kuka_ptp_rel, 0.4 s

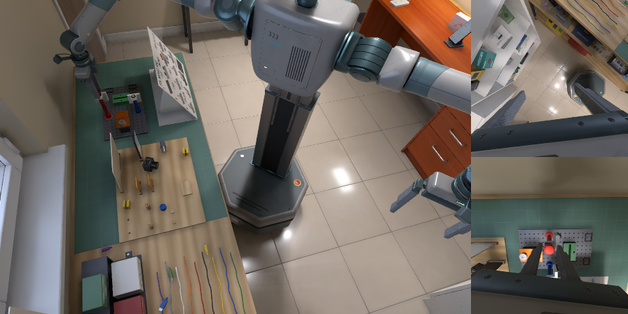R joints 49 94 -77 86 -85 62 45, 364 -751 941, -1 0 -100, -82 -58 1, 37. L joints 144 84 -128 113 101 -103 29, 433 531 1219, 0 0 -100, 0 -100 0, 128. Torso joints 835. Base. Camera 930 214 1928, -49 -23 -84, -48 87 5

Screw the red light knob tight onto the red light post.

R: PTP_REL {A1 8.15, A2 -0.06, A3 -7.58, A4 0.23, A5 -0.89, A6 0.19, A7 -48.29}
L: PTP_REL {A1 -1.72, A2 0.20, A3 1.68, A4 0.07, A5 -0.25, A6 -0.07, A7 0.05}
SET_torso({t1 1.7})
